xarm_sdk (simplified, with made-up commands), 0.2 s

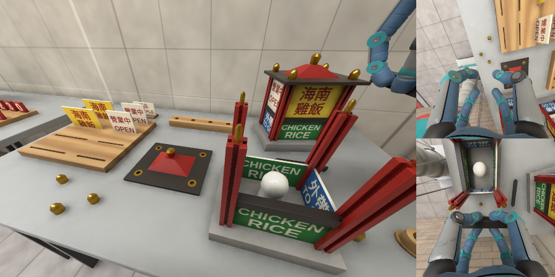R 367 -143 275, 0 0 -100, 69 -72 0, 21, tips 0 -17 123, 17 0 123, 0 18 123, -18 0 123. L 263 400 318, -1 -1 -100, 83 56 -1, 36, tips 0 25 123, 25 0 123, 0 -25 123, -25 0 123. Base. Head 15 35. Camera 162 23 307, 79 21 -57, 26 -97 0
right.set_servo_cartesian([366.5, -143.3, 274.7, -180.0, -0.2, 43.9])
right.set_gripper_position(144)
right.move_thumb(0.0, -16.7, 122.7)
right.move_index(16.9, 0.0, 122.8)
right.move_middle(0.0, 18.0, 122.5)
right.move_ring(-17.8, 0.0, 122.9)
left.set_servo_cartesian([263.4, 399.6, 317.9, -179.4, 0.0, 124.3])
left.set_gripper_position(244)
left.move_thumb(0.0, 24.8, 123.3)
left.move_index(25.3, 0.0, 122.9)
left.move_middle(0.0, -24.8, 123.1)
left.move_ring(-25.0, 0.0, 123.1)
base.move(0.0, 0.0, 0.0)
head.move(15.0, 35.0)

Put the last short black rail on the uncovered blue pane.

right.set_servo_cartesian([359.2, -133.1, 266.5, -179.9, -0.1, 46.5])
right.set_gripper_position(45)
right.move_thumb(0.0, -8.0, 118.4)
right.move_index(4.9, 0.0, 117.5)
right.move_middle(0.0, 6.2, 117.1)
right.move_ring(-4.0, 0.0, 116.3)
left.set_servo_cartesian([263.5, 399.5, 318.1, -179.4, 0.1, 124.3])
left.move_thumb(0.0, 25.0, 123.4)
left.move_index(25.4, 0.0, 122.8)
left.move_middle(0.0, -24.9, 123.1)
left.move_ring(-24.7, 0.0, 123.0)
head.move(14.9, 35.0)
